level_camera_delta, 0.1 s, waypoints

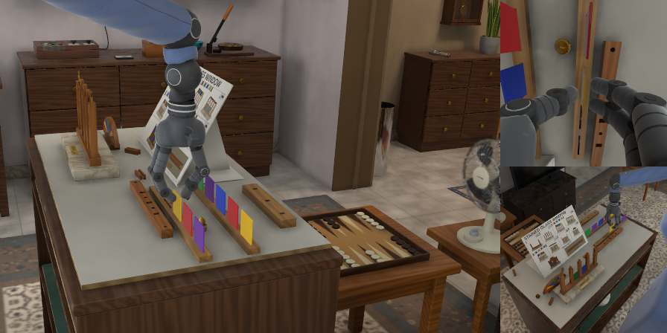R -142 521 1276, -4 100 -2, -92 -5 -39, 15, tips 0 -19 177, 15 18 178, -15 18 178. Base. Camera 610, 1 34 94, 100 -4 0

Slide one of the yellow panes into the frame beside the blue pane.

R500505500500500500499t500500500m500499500 B500501500
